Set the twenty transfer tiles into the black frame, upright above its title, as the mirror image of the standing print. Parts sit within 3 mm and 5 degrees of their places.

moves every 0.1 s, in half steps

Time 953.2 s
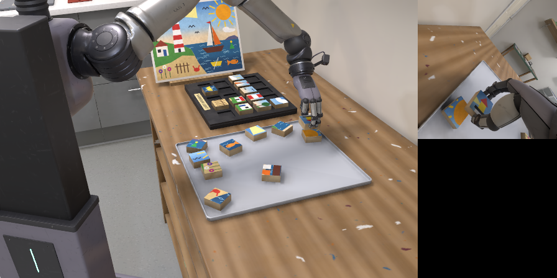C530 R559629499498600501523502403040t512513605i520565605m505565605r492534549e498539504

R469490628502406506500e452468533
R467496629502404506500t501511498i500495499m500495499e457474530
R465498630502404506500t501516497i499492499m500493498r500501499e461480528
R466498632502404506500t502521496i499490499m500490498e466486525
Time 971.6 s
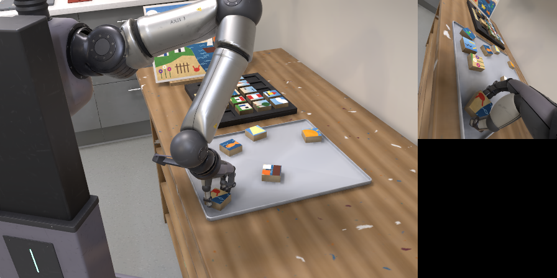C530 R497642436500600500559500581046t512510605i520568605m506569605r492534555e512547461

Rt500505500i500495500m500495500
Rt500501500i500499500m500498500
R497496502t501516497i499492499m499493498r500500499
R497488502t503532491i499484497m499485496r500500497
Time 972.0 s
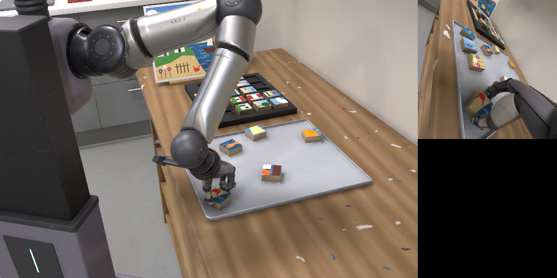C530 R498642436500600500559500581040t512513604i520566605m506566605r492534555e512547461

R498472501t504541484i498479495m499480493
R499456503500498500500t503535488i498481496m500483495
R504444514499490498500t503532490r500500498
R512440530497478499500t502526493i499485497m500487496r500500498
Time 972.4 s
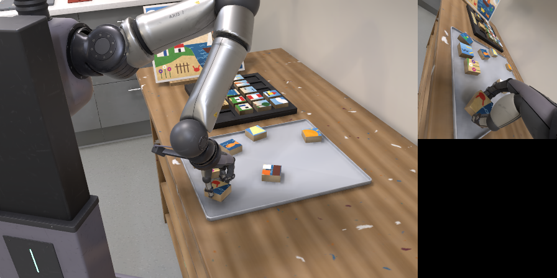C530 R498635437500600500556500583038t512514604i519565605m506565605r492534552e511544464

R529446562497454499500t502519496i500489498m499490498r500500498
R542458597497432499500t501514498i500492499m499493499r500500498e456428590
R545472628496416498500t501511498i500494499m500495499r500500498e445428603
R539484651496408498500t501508499i500495500m500496500r500501498e437436605
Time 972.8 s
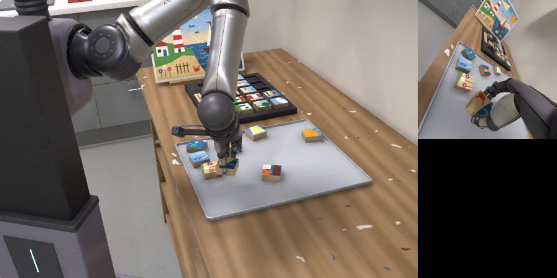C530 R504629452501600498523501597039t512513604i520565605m506565605r492534549e505533478

R523490664495408496500t501507500i500497500m500497500e431446607
R504496671497412495500t501509499i499495499m500496499r500501499e426456603
R486498673498414497500t501513498i499494499m500494498r500501499e422464596
R471498672498416497500t501514498i499493499
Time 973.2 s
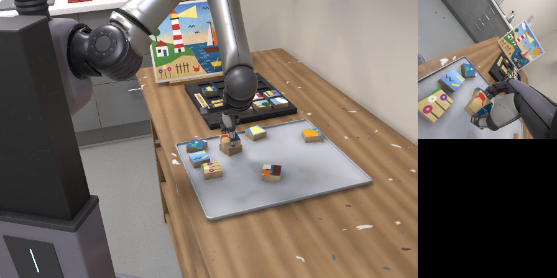C530 R506629476504600497479504598040t513513605i520565605m506565605r492535548e493525495

R463498670499416496500t501516497i499492499m499493498r500501499
R457498669499414496500t501517497i499491499m499492498
R460498669501410494500
R465498670501408494500
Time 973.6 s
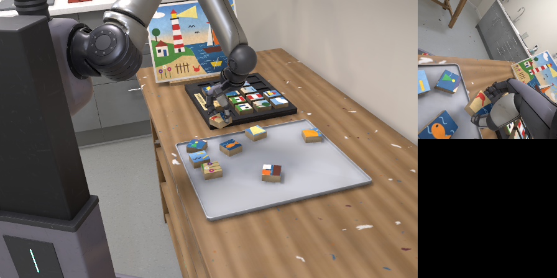C530 R500628507508600499431506572039t513513605i520565605m505565605r492536547e479523509

R474500672501406494500
R482500674502404496500
R488500672502404496500t501515498i500492499m500493499
R492502672505404497500
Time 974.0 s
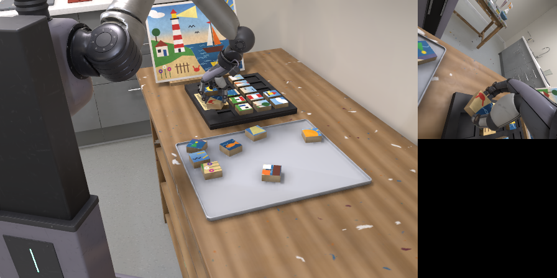C530 R498629535509599504404508527039t513513605i520565605m505565605r492536547e468528521

R494506666505406497500
R496510655505412497500t500514498i499493499m500494499
R495514625505430497500t500513498
R497514590503450498500t500512498i499494499m500495499
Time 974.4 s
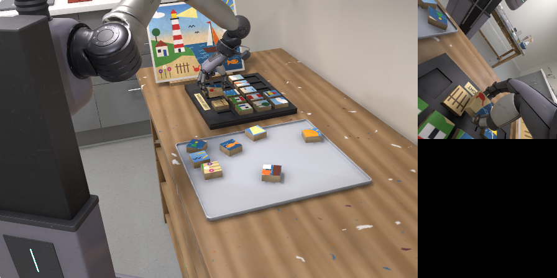C530 R497631559507599510402509481039t512513605i520565605m505565606r492536547e466541529

R497510550503472498500t501511498
R498504523
Rt501512498
Rt501514498i499493499m500494498
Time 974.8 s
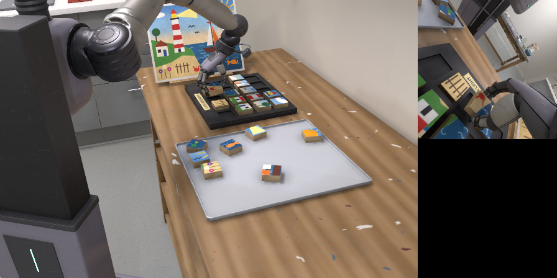C530 R497632564506599512404509472039t512513604i520565605m505565606r492536547e467546531

Rt501516498i499492499m500493498
Rt501516497
hold
hold
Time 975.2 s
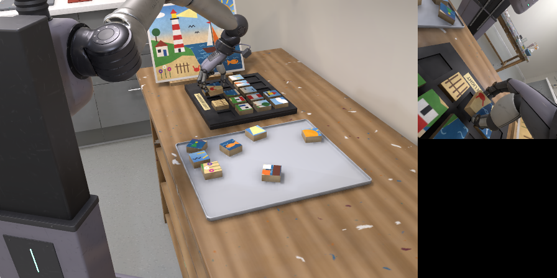C530 R497632564507599512404510473039t512513604i519565605m506565605r492536547e467546531

hold
R498498497t501514498
hold
hold
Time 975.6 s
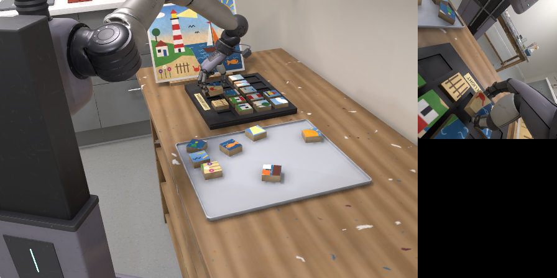C530 R497632564507599512404510473039t512513604i519565605m506565605r492536547e467546531

hold
R497514499498500501500
R497530499
R497536499497500499500
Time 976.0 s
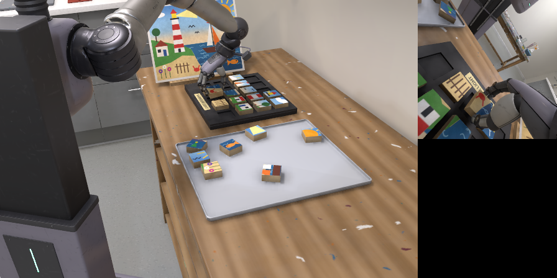C530 R497635564506599511404509473039t512513604i519565605m506565605r492536547e467547531

R500530500
R498520497
R497510495
R494504494498500501500
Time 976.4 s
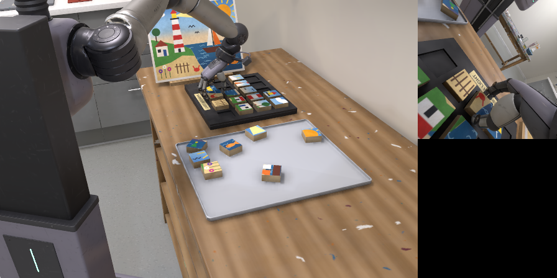C530 R497638564507599510404509473039t512513604i519565605m506565605r492536547e468550532

R493502493495500503500
R496506498485500510500
R501508504477500512500
R501508504
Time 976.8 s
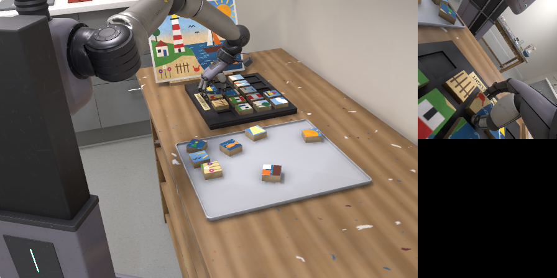C530 R497639563502600502404502472039t512512605i519564605m506564605r492536547e470554532

R499504503487500506500t502515498i500494499m500495499
hold
hold
hold
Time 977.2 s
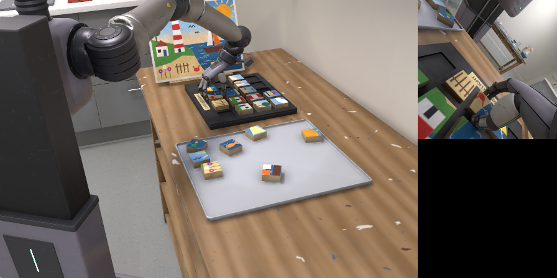C530 R497640564500600498404499472039t512512605i520564605m506564605r492536547e472558532

hold
R500500500t501507499i500497499m500497499
Rt500499500i500499500m500499500
R501496502t500498500i500501500m500501500
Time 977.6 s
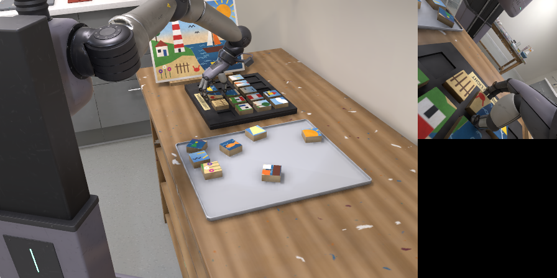C530 R497640564500600498404499472041t512511605i520565605m506565605r492536547e472558532

R500488500t500497500i500503500m500503500
R500474500i500503500m500503500
R498458497t500498500
R499450484500508500500e496450491
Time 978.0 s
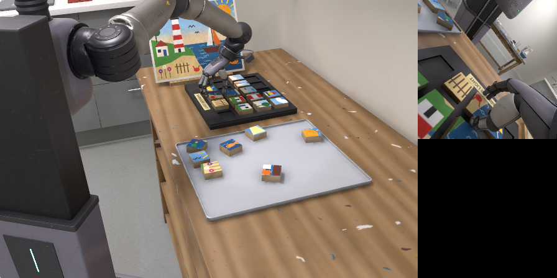C530 R497636564500600499404500472046t512509605i520568605m506568605r492536547e471556532

R501450461500518500500i500501500m500501500r500499502
R508456424500536500500t500501500r500498505
R514466386502554499500r500498506
R516476356502568499500
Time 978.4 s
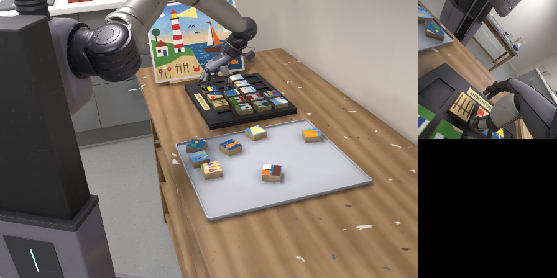C530 R499629551500600499400500493047t512509605i520569605m506569605r492534552e471544529

R517484339502576499500r500500504
R517492332500580500500
R518496329498582501500
R518500329498582501500
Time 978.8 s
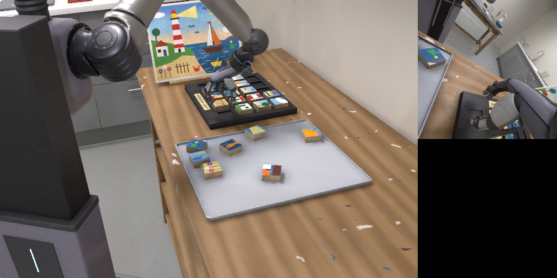C530 R503628525500600500407500537047t512509605i520569605m506569605r492534555e475531520

R516504330498580501500e563466428
R515510335500578500500
R513516348500574500500
R511524378499560498500
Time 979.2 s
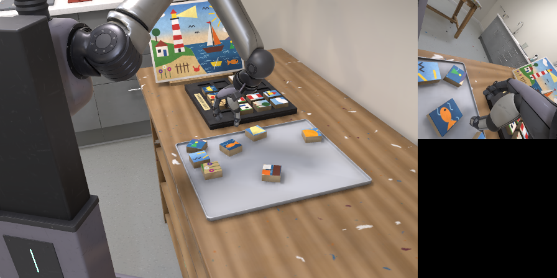C530 R506630499500600501431499573047t512509605i520569605m506569605r492534555e486527508

R507528412497542499500
R503522450497524499500
hold
hold
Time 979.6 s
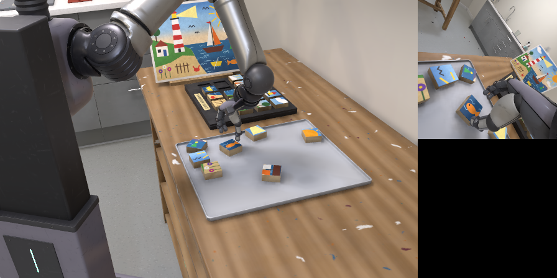C530 R507633490500600500443500582047t512509605i520569605m506569605r492534555e493529502

hold
hold
hold
hold
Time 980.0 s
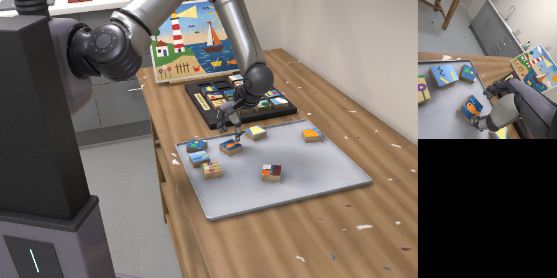C530 R507633490500600500443500582047t512509605i520569605m506569605r492534555e493530502

hold
R499500503
hold
hold
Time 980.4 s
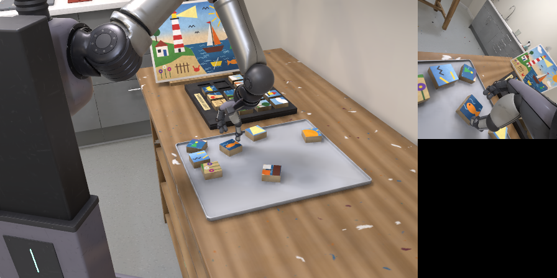C530 R507634490500600500443500582047t512509605i520569605m506569605r492534555e493530503

hold
R497516499t500498500i500503500m499502500
R497532499
R497542499500498500500i500502500m500502500
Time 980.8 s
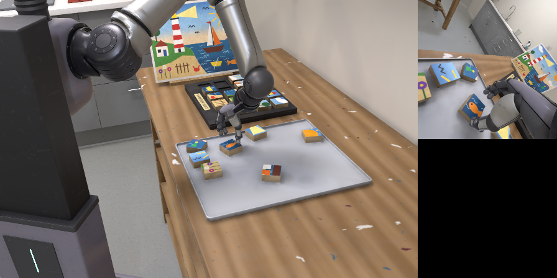C530 R507637490500600500443500582050t512508605i520571605m505570605r492534555e494531502

R498538501
R500528500
R498518501
R497510499
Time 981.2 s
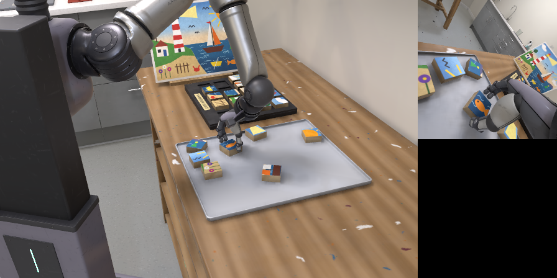C530 R507641490500600500442500581051t512508605i520571605m506571605r492534555e497535502

hold
hold
hold
R498500501t500504500i500496500m500496500
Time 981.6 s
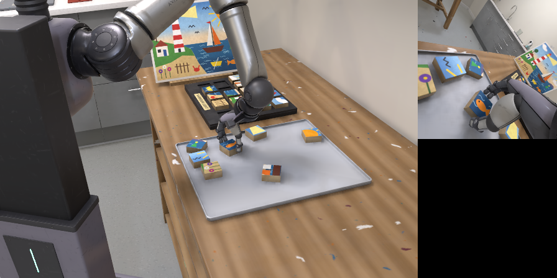C530 R507642490500600500442500581050t512508605i520571605m506571605r492534555e497535501

R498502501t500505500i500495500m500495500
Ri500495500m500495500
Rt500504500i500495500m500496500
R499496498t501508499m500496499
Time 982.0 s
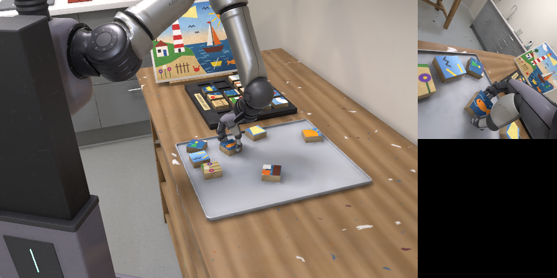C530 R507642490500600500442500581041t512511605i520566605m506566605r492534555e498535501

R499488498t502525494i499489498m499489497r500500498
R497472499t504539486i498481496m499482494
R498456504500502500500t503536487r500500497
R495444518498510504500t503532490e463460510
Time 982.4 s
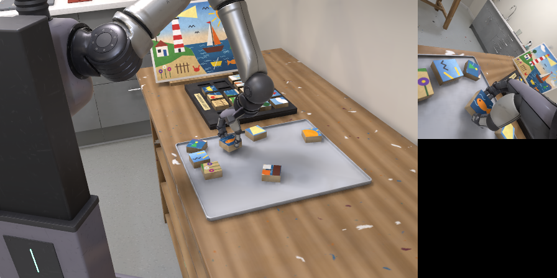C530 R507638490500600500442500582038t513515604i520565605m505565605r492534553e496533502

R492438539495520508500t502526493i499485497m500486496r500500498
R488442577491540515500t501520496i499489498m500489498r500500498
R483450614486560523500t501515498i499492499m500492499r500500498
R477464644487576528500t500511498i500494499m500494499r500500498
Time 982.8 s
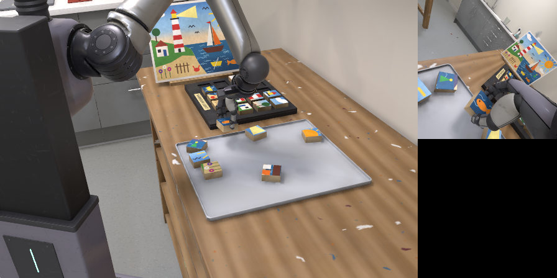C530 R505629503490599495463501593039t512513605i520565605m505565605r492534550e486526507

R473476661488586529500t500509499i500495500m500495499r500500498
R472486666492590524500t500507499i500496500m500496499r500501498e422480538
R470490667496592519500
R470494667498592511500t501510499
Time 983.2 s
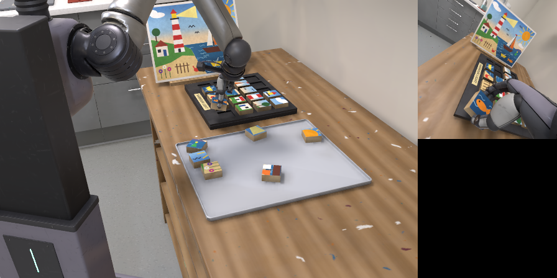C530 R500627530476597499511504599040t512512605i520565606m505565605r492535548e473523514

R468496667498592504500t501512498i499494499m500494499r500501499
R466498668494592494500t501514498i499493499
R466500668490592488500m500493498
R464504662482588483500t501514498
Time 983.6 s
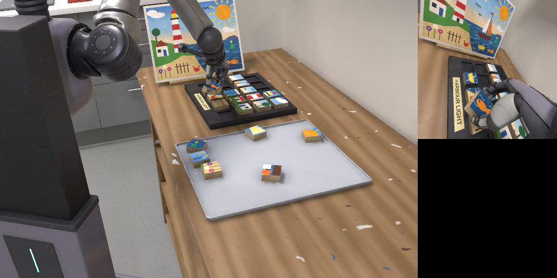C530 R497627554479598506552507585039t512513604i520565606m506565605r492536547e455522520

R464508657478584481500
R467510655474582479500
R470510653470578479500
R474512629470568484500
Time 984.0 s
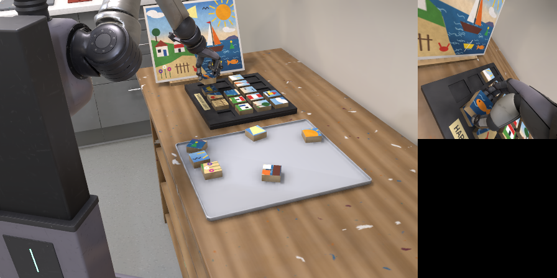C530 R491629582492600497588509547039t512513604i520565606m506565605r492536547e454527524

R478516595475554490500
R484514556482534495500
R490508525491518497500
hold
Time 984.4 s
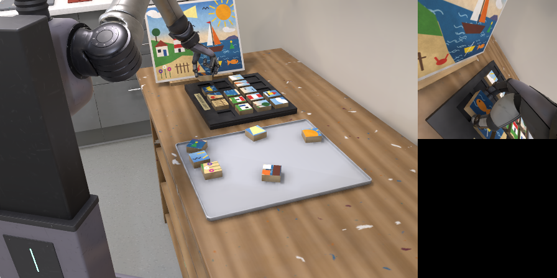C530 R489632592493599488595510529039t512513604i520565606m506565605r492536547e457539531

hold
R500496500
hold
hold
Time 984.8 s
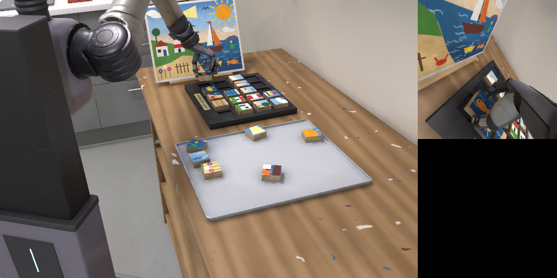C530 R489632592494599488596509528039t512513605i520565606m506565605r492536547e456540531

R499514498
R501530497499502498500
R499538498
R500532500
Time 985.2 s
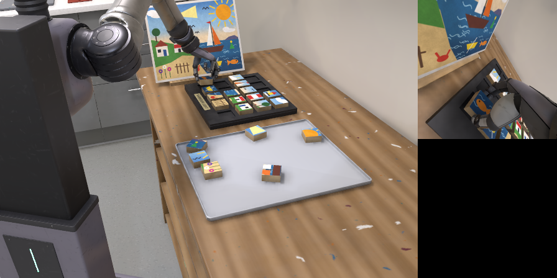C530 R489635592494599488596509527039t512513604i520565606m506565605r492536547e456542532

R499520503
R501510502
R501504504503500498500
R501502504507500496500
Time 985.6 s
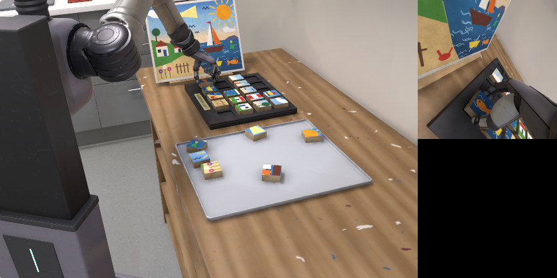C530 R490638592495599488596508527039t512513605i520564606m506565605r492536547e456545533

R498506501516498492500
R497510495523498488500
R497508492520500490500t502514498i500495499m499495499
hold
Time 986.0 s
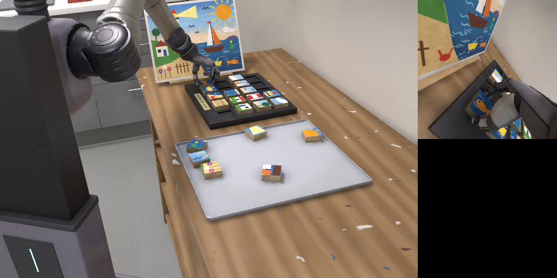C530 R489640592500600498596500528039t512512605i520564605m505564605r492536547e450544534

hold
Rt502516498i499494499
Rm500494499
hold
